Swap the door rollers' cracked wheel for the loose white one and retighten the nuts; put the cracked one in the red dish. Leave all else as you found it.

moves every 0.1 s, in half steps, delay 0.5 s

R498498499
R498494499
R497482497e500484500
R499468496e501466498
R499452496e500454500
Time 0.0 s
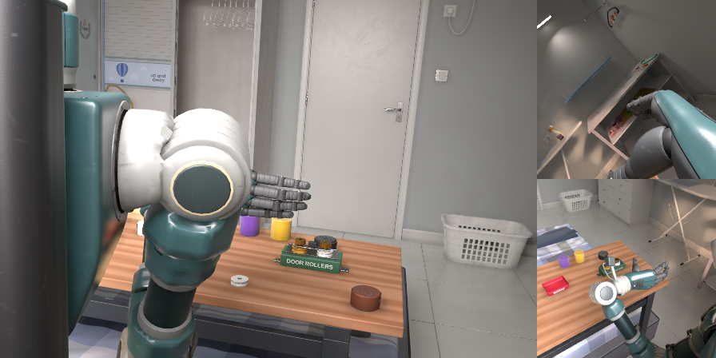C511 R510545465592510538539492408096t515488623i521606624m504606625r487607622l472604602e464602412

R499444498e498452507
R498446499e498454507
R498454499e501456502
R497458497e502458499
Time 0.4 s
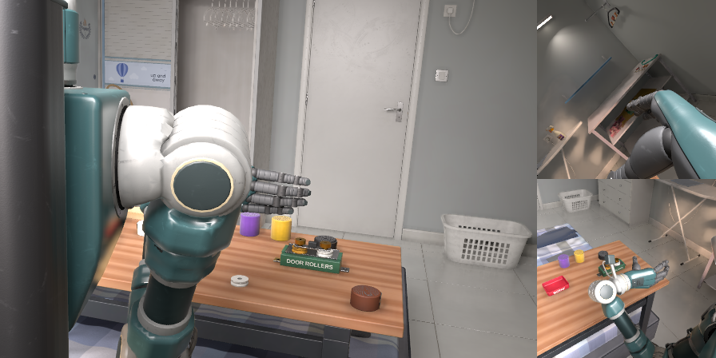C511 R510541465592510538539492408096t515488623i521606624m504606625r487607622l472604602e464599413

R497458497e502458499
R497456497e500458500
R499460498e499458498
R499470498e502462493
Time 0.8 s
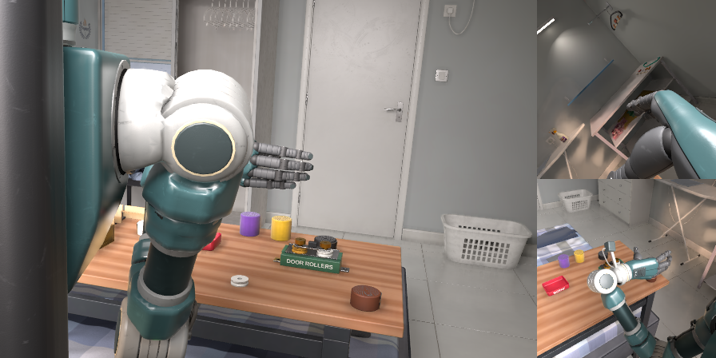C511 R510531465592510538539492408096t515488623i521606624m504606625r487607622l472604602e464589414

R498484499e504476493
hold
hold
hold
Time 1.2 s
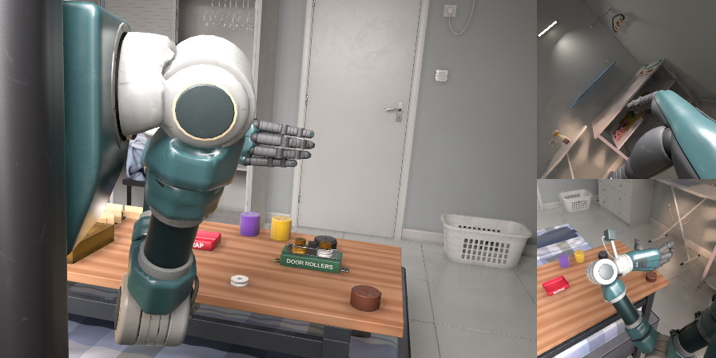C511 R510522465592510538539492408096t515488623i521606624m504606625r487607622l472604602e464580414

hold
R499498496
Ri499500500m500495500r500499500
Ri497500500m500471496r500482501l500495503
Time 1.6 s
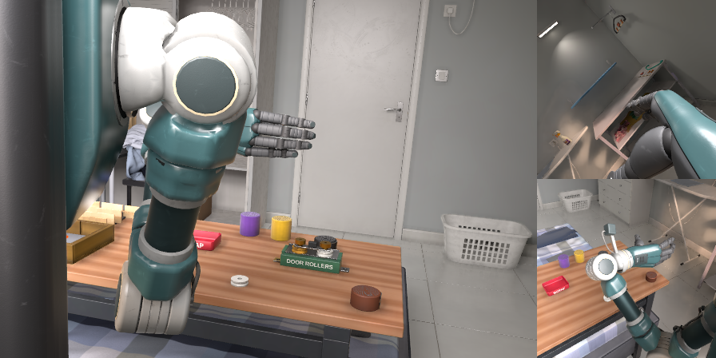C511 R510520465592510538539492408096t515488623i521606624m504606625r487607622l472604602e464577412

Ri495500500m501446477r501452490l503467506
Ri495500500m502446460r502437461l507440489
Rm502467455r502454449l507441460
Rm501489470r502480458l502468454
Rr501497482l501494468
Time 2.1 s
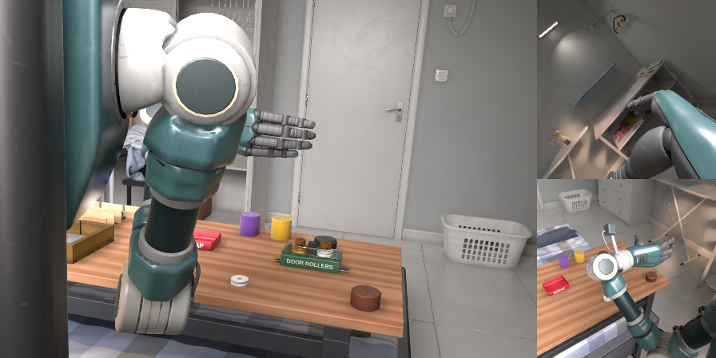C511 R510520465592510538539492408096t515488623i520606624m504598625r487603622l472604603e464577412

Rm500499496l500501491
Rr500501495l501501496
Rr500501496
R498496499501500498500r500500498l501500498
